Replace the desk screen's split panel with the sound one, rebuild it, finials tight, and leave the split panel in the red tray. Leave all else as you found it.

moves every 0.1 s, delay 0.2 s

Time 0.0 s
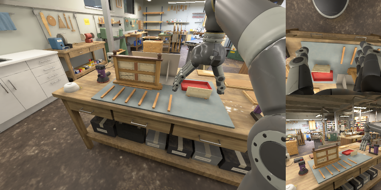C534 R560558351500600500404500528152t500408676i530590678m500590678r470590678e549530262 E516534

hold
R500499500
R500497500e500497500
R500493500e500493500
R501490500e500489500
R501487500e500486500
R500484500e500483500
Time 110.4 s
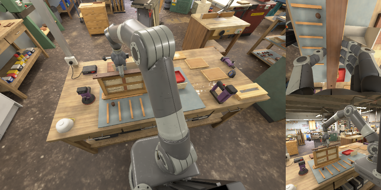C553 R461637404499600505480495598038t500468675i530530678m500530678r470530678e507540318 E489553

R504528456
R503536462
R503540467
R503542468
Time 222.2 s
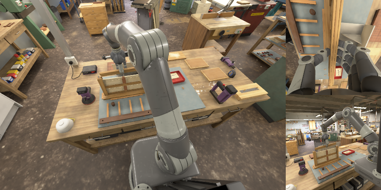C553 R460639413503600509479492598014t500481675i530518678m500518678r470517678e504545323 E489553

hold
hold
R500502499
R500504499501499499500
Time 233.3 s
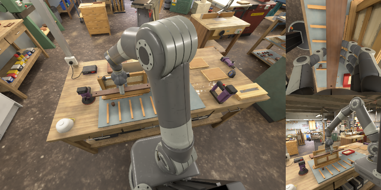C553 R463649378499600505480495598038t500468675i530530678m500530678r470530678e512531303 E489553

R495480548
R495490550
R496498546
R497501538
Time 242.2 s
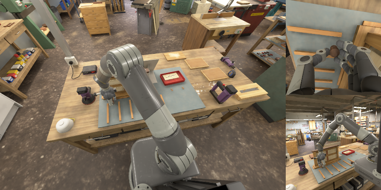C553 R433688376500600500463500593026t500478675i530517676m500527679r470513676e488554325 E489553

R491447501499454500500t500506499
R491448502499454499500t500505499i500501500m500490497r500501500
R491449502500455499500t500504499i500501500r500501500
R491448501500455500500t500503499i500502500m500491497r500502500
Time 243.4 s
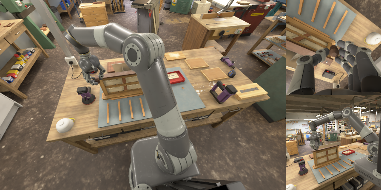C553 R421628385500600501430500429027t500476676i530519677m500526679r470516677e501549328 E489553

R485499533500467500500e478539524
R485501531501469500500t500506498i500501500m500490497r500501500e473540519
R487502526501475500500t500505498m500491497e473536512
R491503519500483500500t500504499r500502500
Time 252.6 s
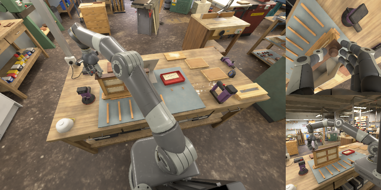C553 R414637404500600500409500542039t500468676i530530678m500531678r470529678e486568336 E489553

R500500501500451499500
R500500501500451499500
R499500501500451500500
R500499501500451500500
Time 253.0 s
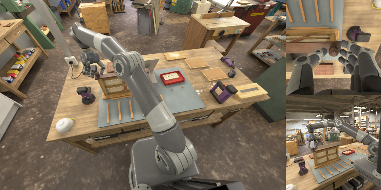C553 R414637404500600500405500469039t500468676i530530678m500531678r470529678e487569337 E489553

R500499500500451500500
R499500500500452500500
R499500500500452500500t500502500i500498500m500499500r500499500e504504506
R500500501500466500500t500505500i500495500m500491500r500496500
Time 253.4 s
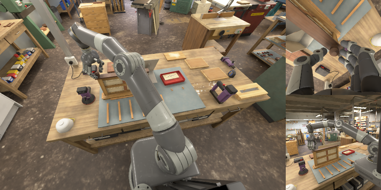C553 R414636405500600500452500412039t500468676i530530678m500531678r470529678e487570338 E489553

R501500501500486500500i500495500m500490500
Rt500505500i500495500m500501500r500496500
Rt500505500i500495500r500496501
Rt500505500i500496500r500496500
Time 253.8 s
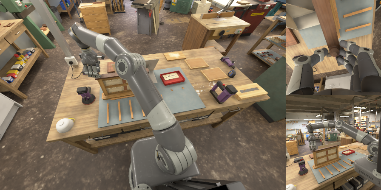C553 R414637405500600500490500400032t500472676i530525678m500527679r470526678e488571340 E489553

Ri500497500m500501500r500496500
Rt500503499i500498499m500496499r500499499
Rt500508497i500496499m500492499r500497499
Rt500513495i500493498m500489498r500495498
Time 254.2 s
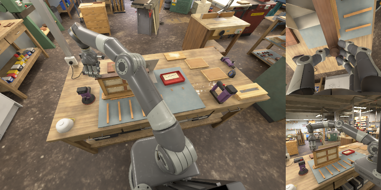C553 R414637405500600500490500401030t500476676i530521678m500530678r470522678e488571340 E489553

Rt500514495r500494498
R500500499500516500500i500495498m500489497e497497496
R500500499500537500500e491493489
R500500498500548500500t500511496i500499500m500489498r500499500e487490484
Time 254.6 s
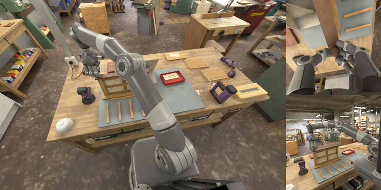C553 R414637405500600500480500402026t500479675i530515676m500529678r470517676e488571339 E489553

R500499498500551500500t500509497
R500499498500551500500i500501501m500490498r500501501
R499500498500550500500t500508497m500491498
R499500498500550500500t500507498i500502501m500492498r500502501
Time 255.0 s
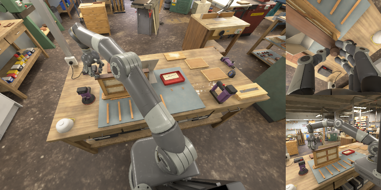C553 R414637405500600500419500441027t500478675i530514676m500528678r470516676e484568335 E489553

R498500498500550500500t500506498
R498500499500550500500t500506498m500493498
R498500499500550500500t500506498i500502500r500502500
R498500499501550500500m500494499
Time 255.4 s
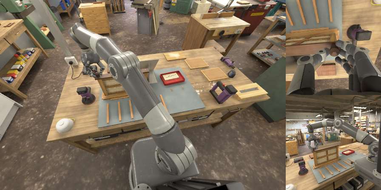C553 R414637404500600500401500513027t500477676i530516677m500527678r470518677e482567333 E489553

R498500499501550500500i500501500r500501500
R498500499500550500500t500509497r500499500
R498500500500550500500t500510497i500499500m500493498
R498500500500550500500
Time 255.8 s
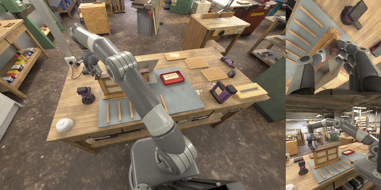C553 R414637404500600500430500571027t500476676i530517677m500527679r470519677e481566331 E489553

R498500500500551500500
R498500501500552500500t500509497
R498500501500552500500t500507497m500494498
R498500502501553500500t500507498r500501500
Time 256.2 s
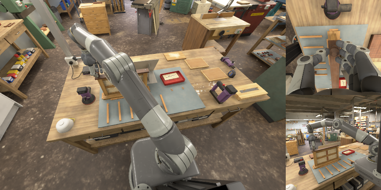C553 R414637403500600500508500600027t500477676i530516677m500528679r470518677e478567329 E489553

R499500502501553500500t500506498i500501500
R499500502500553500500t500507498
R500500503500553500500m500493498
R500500503501552500500t500508498i500499500m500492498r500499500
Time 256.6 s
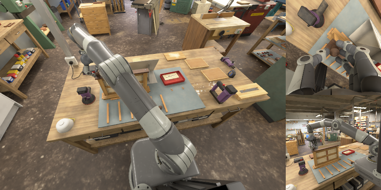C553 R413637404500600500577500564027t500477676i530516677m500528678r470519677e475568327 E489553

R501500503501552500500
R501500503500553500500
R502500503500553500500t500507498
R502500503500552500500t500505498i500501500m500492498r500501500
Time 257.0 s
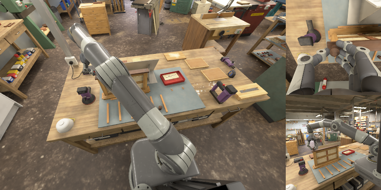C553 R413637404500600500600500500027t500478676i530516677m500528678r470518677e473569326 E489553

R502500502501552500500t500504498m500493498
R502500502500553500500t500504499r500502501
R502500501500552500500
R501500500500536500500t500506498m500492498r500500501
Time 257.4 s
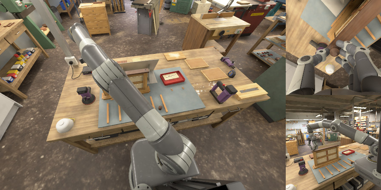C553 R413637405500600500563500422028t500477676i530517677m500528678r470519677e470571324 E489553

R501500500500515500500r500499500
hold
Rt500505498
hold
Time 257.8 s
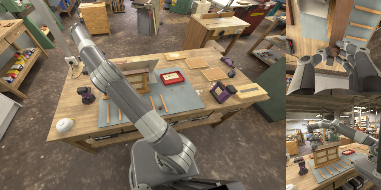C553 R414637405500600500534500406027t500478676i530517677m500528678r470519677e469571323 E489553

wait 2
R501500499
Rt500506498
hold
Ri500499500
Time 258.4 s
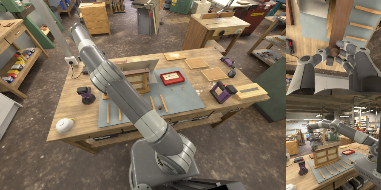C553 R414637405500600500534500406027t500477676i530516677m500528678r470519677e469571322 E489553

hold
Rt500504499m500495499
Rt500501500i500501500m500499500
Rt500499500i500502500m500501500r500501500
Rt500498500i500504500m500503500r500503500
Rt500496500i500505500m500504500r500504500
Rt500494499i500508500m500505499r500508500
Rt500492500i500510501m500504500r500508501
Rt500494500m500500499r500507501
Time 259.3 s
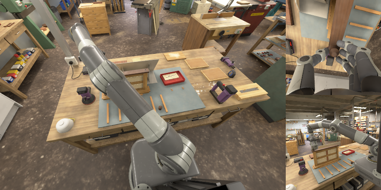C553 R414637405500600500534500406032t500475676i530519677m500530679r470521677e469571322 E489553

Rt500497500m500497500
Ri500503501
R500500500500493500500
R500500500500474500500i500501500
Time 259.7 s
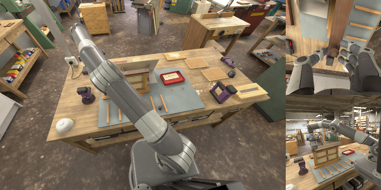C553 R414637404500600500534500406041t500468676i530528678m500533678r470529678e469571322 E489553

R500500500500456500500
R500499500500449500500r500501500
R500499500500448500500
R500500499500448500500
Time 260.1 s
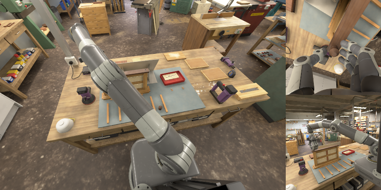C553 R414637404500600500573500432039t500468676i530530678m500530678r470529678e471570324 E489553

R500500499500448500500
R500499499500448500500
R500499499500448500500
R501500499500448500500
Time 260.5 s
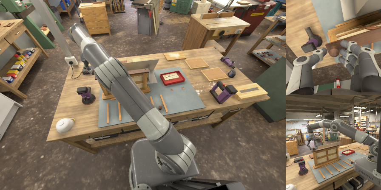C553 R413637404500600500600500504039t500468676i530530678m500530678r470530678e473569326 E489553

R501501499500448500500
R501500499500448501500
R501499499500448501500
R502499500500449500500
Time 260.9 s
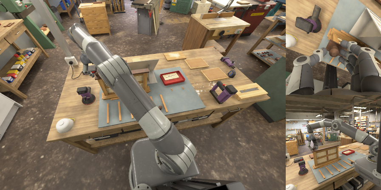C553 R413638404500600500567500574039t500468676i530530678m500530678r470530678e476567327 E489553

R502500499500449500500
R501501500500448500500
R501500500500449500500
R501499500500450500500
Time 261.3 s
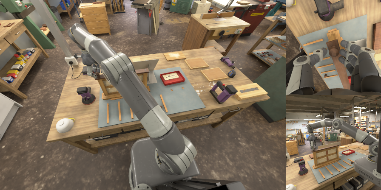C553 R414637403500600500495500600039t500468676i530530678m500530678r470530678e479566329 E489553

R501500501500450500500
R501500501500450500500
R501500501500451500500
R501500501500451500500
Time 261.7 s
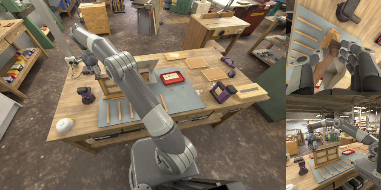C553 R414637404500600500426500568039t500468676i530530678m500530678r470530678e481566331 E489553

R501500501500450500500
R500500501500450500500
R500500501500451500500
R500500501500451500500
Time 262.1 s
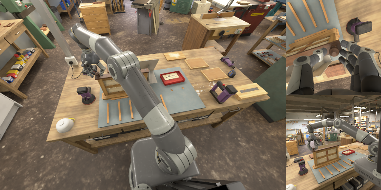C553 R414637404500600500400500498039t500468676i530530678m500530678r470530678e483567333 E489553

R500499501500450500500
R499499500500450500500
R499500500500450500500
R499500500500454500500t500504500i500496500m500496500r500495500
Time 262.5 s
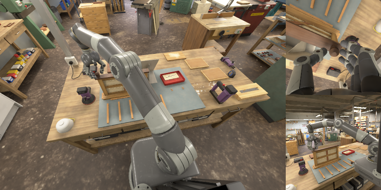C553 R414637404500600500429500430039t500468676i530530678m500530678r470530678e484568335 E489553

R500500501501472500500t500505500i500495500m500495500r500494500
R500500500501490500500m500495500
Rt500505500i500495500m500501500r500494500
Rt500505500i500495500m500501500
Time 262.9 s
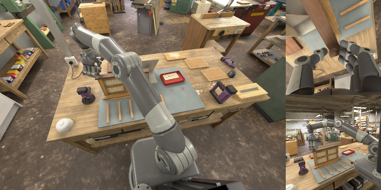C553 R414637405500600500474500404035t500470676i530527678m500528678r470527678e485569336 E489553

Rt500502500i500499500m500499500r500499500
Rt500504499i500499500m500495499r500498499
Rt500509497i500496499m500491498r500495498
Rt500515494i500493497m500489497r500492497
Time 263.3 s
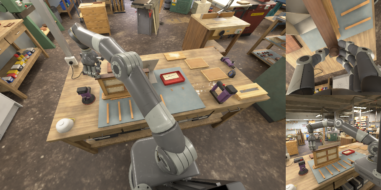C553 R414637405500600500475500403030t500475676i530523678m500528678r470522678e485568335 E489553

Rt500514495
R501500500500504500500i500495498m500488497r500495498
R501499499500521500500i500498500r500497500
R501499499500540500500
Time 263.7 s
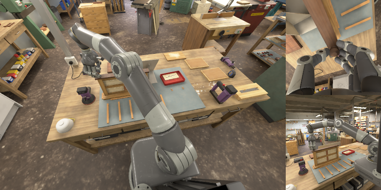C553 R414637405500600500473500404026t500478675i530516675m500528678r470515675e485568335 E489553

R501500499500548500500
R501500498500549500500t500511496
R500499498500550500500t500509497r500501500
R500499498500550500500i500501500m500488497
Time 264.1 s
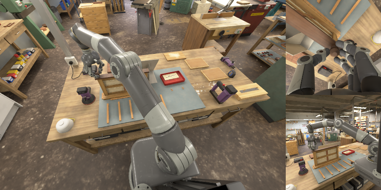C553 R414637405500600500425500434026t500478675i530515676m500528678r470513676e484568334 E489553

R499500498500550500500t500508498i500501501m500489498r500502501
R499500499500550500500
R499500499500549500500t500508498i500501501m500490498
R499500499500549500500t500507497i500501500m500491497r500501500
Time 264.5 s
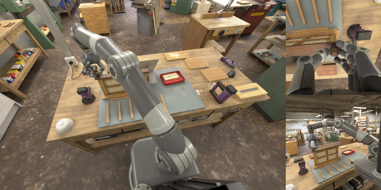C553 R415637404500600500401500514027t500477676i530516676m500527679r470514676e482566332 E489553

R499500499500550500500t500506498i500502500m500492498r500502500
R499500499500550500500m500493498
R499500499500549500500
R498500500500550500500t500507498m500492498
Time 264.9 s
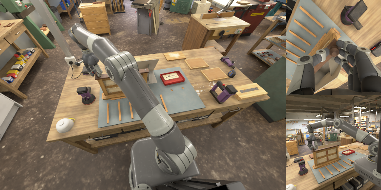C553 R414637404500600500430500572027t500476676i530517677m500527679r470516677e481566330 E489553

R498500500500551500500t500508497i500499500m500491498r500499500
R498500500500552500500
R498501501500552500500
R499500501500552500500
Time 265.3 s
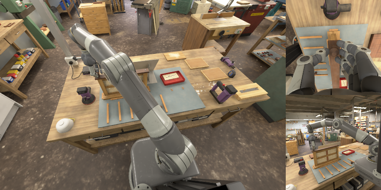C553 R414637403500600500510500600027t500477676i530518677m500527679r470516677e477566328 E489553

R499500501500552500500
R499500502500552500500t500507498
R499500502500552500500
R499500502500552500500
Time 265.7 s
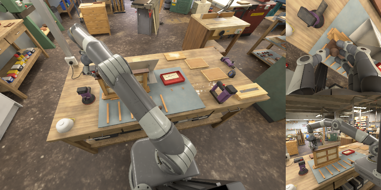C553 R413637403500600500578500563027t500477675i530517677m500527679r470515677e475568326 E489553

R500500502500552500500i500501500r500501500
R500501502500552500500t500506498
R501501502500552500500t500505498m500491497
R501500502500552500500
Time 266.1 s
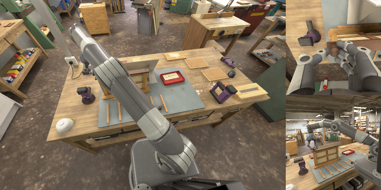C553 R413637404500600500599500489027t500477676i530518677m500527679r470516677e472569325 E489553

R501500502500552500500t500506498
R501500501500552500500t500507498i500499500
R502500501500552500500t500508498m500490498r500499500
R502500501500548500500
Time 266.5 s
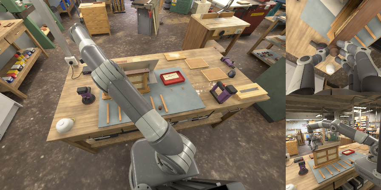C553 R413637404500600500569500428027t500477675i530518677m500528679r470516677e470571323 E489553

R501500500500530499500i500499500
hold
R501501500500501500500t500506498
Rt500505498i500501500m500491497r500501500
